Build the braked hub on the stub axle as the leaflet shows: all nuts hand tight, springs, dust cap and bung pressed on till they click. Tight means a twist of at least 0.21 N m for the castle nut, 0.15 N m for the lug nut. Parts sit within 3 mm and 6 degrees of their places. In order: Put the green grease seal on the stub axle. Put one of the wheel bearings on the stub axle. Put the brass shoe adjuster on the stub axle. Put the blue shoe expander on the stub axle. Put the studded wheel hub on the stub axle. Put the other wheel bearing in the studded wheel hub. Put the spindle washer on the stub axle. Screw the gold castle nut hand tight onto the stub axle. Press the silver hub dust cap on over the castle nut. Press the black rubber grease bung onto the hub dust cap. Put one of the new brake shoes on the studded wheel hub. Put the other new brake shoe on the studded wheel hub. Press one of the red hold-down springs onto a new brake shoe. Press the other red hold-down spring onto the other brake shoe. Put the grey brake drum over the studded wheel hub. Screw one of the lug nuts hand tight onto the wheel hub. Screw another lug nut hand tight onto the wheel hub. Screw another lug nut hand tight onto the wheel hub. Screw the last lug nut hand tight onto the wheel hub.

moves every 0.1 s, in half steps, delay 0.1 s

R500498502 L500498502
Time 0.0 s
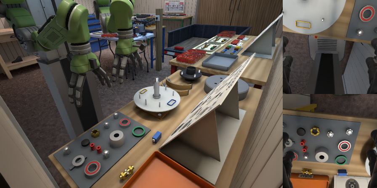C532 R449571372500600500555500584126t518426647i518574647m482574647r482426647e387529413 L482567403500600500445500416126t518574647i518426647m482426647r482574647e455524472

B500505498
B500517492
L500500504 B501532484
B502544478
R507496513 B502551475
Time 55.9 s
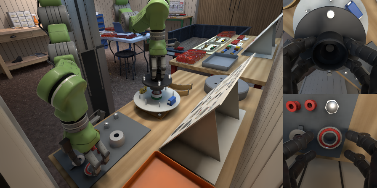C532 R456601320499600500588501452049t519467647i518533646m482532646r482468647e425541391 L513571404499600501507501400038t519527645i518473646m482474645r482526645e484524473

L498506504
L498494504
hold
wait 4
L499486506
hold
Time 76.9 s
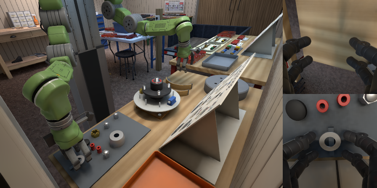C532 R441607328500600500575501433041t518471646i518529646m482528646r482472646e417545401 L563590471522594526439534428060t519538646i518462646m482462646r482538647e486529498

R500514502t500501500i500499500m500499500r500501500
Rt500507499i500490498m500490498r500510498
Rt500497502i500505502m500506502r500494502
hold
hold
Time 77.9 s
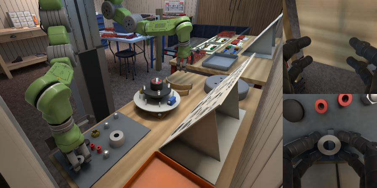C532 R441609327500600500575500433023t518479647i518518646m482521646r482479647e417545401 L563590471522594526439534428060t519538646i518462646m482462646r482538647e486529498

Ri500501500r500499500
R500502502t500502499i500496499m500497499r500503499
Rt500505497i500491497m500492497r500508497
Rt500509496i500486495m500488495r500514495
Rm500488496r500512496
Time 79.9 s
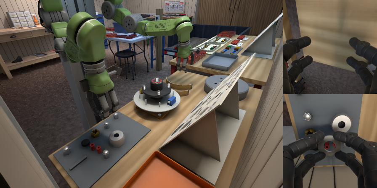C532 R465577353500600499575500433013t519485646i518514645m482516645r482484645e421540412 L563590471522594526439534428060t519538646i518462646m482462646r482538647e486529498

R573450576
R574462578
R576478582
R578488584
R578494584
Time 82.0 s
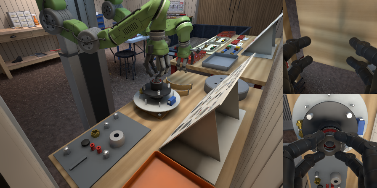C532 R513570404500600500576500435014t519485646i518514645m482515645r482484645e443535423 L564590471522594526439534428060t519538646i518462646m482462646r482538647e486529498

Ri502491497m502491496r502509497
R498498500i502491497m502491497r502509498
Ri502491497m502491497r502509497
Ri502491497m502491497r502509497
R498500498i502491497m502490497r502509497
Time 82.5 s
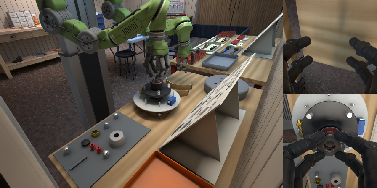C532 R513570404500600500576500435014t519485646i518514645m482516645r482484645e443535423 L564590471522594526439534428060t519538646i518462646m482462646r482538647e486529498

R498502498i502491497m502490497r502509497
R498508498i502491497m502490497r502509497
R498510500i502491497m502490496r502509497e498502500
R498512500i502491497m502490496r502509497e498500502
R498510502i502491497m502490496r502509497e498500502
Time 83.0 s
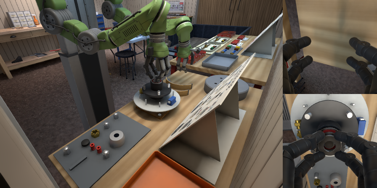C532 R513572403500600500576500435014t519485646i518514645m482516645r482484645e443536423 L564590471522594526439534428060t519538646i518462646m482462646r482538647e486529498

R496510502i502491497m502490496r502509497e496502502 Le502502498
R496510500i502491497m502491497r502509497e498504500
R498508500i502491497m502491497r502509497e500504500
Ri502491497m502491497r502509497e502504500
R498500500t499506498i502491497m502490496r502509497
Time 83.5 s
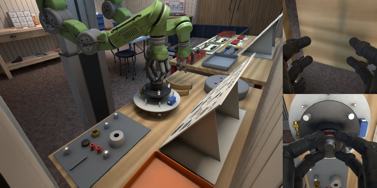C532 R513575404500600500576500435014t519485646i518514645m482516645r482484645e442536423 L564590471522594526439534428060t519538646i518462646m482462646r482538647e486529498

Ri502490497m502490496r502509497
Ri502490497m502490496r502509497
Ri502491497m502490496r502509497
Rt499503499i501495499m501495499r501505499
R496502502t500501500i500501500m500500501r500501500
R496504502t500499500m500501500r500499500
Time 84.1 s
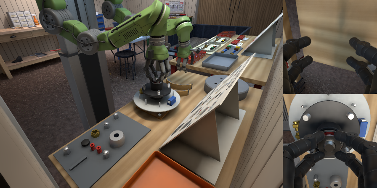C532 R513575404500600500576500435014t519485646i518514646m482516645r482483646e442536423 L564590471522594526439534428060t519538646i518462646m482462646r482538647e486529498

Rt500498500i500502500m500502500r500498500
R498504500t500497500i500502500r500498500
Rt500496500i500503500m500503500r500497500
R498498500t500491500i500510500m500509500r500491500
R496488502t499489501i500512501m500511501r500489501
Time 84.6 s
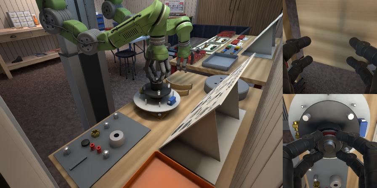C532 R513575403500600500576500435020t519481645i518517645m482518645r482481645e442536423 L564590471522594526439534428060t519538646i518462646m482462646r482538647e486529498

R486474495500486500500i500511501m500510501
R468462481500460500500t500498501i500504501m500503501r500498501
R444464462500434500500t500501500i500500501
R421472448500416500500i500498500m500498500r500502500
R408482438500406500500
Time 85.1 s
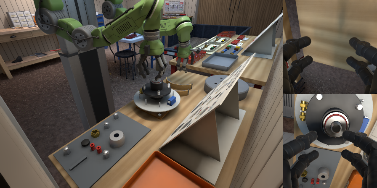C532 R505568398500600500593500463039t519473646i518528647m482528647r482472647e438532423 L564590471522594526439534428060t519538646i518462646m482462646r482538647e486529498

R402488436500400502500
R402492434500400502500
R404496434500400502500
R408514438500400502500
R413540445498400502500
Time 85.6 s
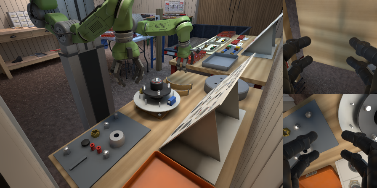C532 R481566381501600501588499547037t518473646i518527647m482527647r482473647e422526423 L563590471522594526439534428060t519538646i518462646m482462646r482538647e486529498

R421564450498400502500
R428576452498402502500
R430580453498402502500
R430582455498402500500
R432582457500402500500
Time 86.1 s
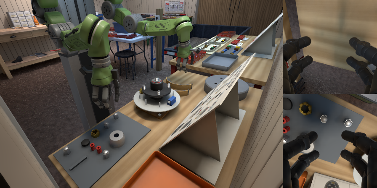C532 R463583368500600501519499598037t518473646i518526647m482526647r482473647e413529425 L563590471522594526439534428060t519538646i518462646m482462646r482538647e486529498

R432578457498402500500
R442568462498416500500
R455554471498434500500
R472534481498458500500
R487514493
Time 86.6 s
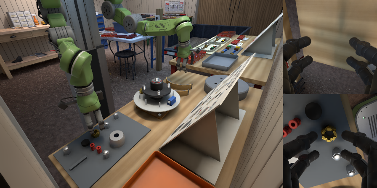C532 R449600358500600501449499586037t518473646i518526647m482526647r482473647e411532424 L563590471522594526439534428060t519538646i518462646m482462646r482538647e486529498

hold
R498498502498500500500
hold
hold
R500512502t500504500i500495500m500495500r500505500
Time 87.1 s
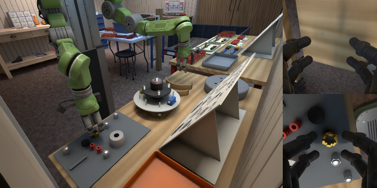C532 R448601357500600500445500584037t518473646i518526647m482526647r482473647e411532425 L563590471522594526439534428060t519538646i518462646m482462646r482538647e486529498

R502524502498500500500
R502530502t500504500
R500526500t500509498i500487496m500487496r500513496
R498520502t500501500i500499500m500499500r500501500
R498514502
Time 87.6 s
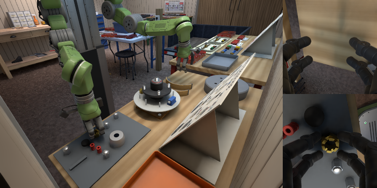C532 R448607357500600500445500584019t518481645i518517645m482517645r482483645e411534424 L563590471522594526439534428060t519538646i518462646m482462646r482538647e486529498

hold
Ri500503501
hold
Rm500501500
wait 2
Rt500504500i500495500m500495500r500505500
Rm500495500
Rt500504500i500495500r500505500
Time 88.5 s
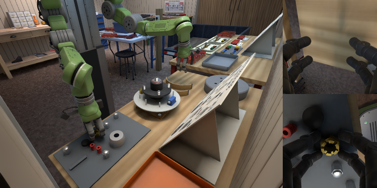C532 R448609357500600499445500584027t518479646i518521647m482521646r482479646e411535424 L563590471522594526439534428060t519538646i518462646m482462646r482538647e486529498

Rt500504500i500495500m500495500r500505500
Rt500504500i500495500m500495500r500505500
Rt500504500i500495500m500495500r500505500
Rt500504500i500495500m500495500r500505500
Rt500504500i500494500m500495500r500505500
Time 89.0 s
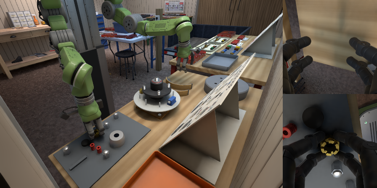C532 R448609357500600500445500584012t518486646i518514647m482514647r482487647e411535424 L563590471522594526439534428060t519538646i518462646m482462646r482538647e486529498

Rt500499501i500494500m500500499r500506500
Rt500499500i500493499m500501499r500506499
Rt500501499i500497498m500498499r500503498
Rt500507497i500490495m500490497r500510495
Rt500512495i500483491m500482493r500517491
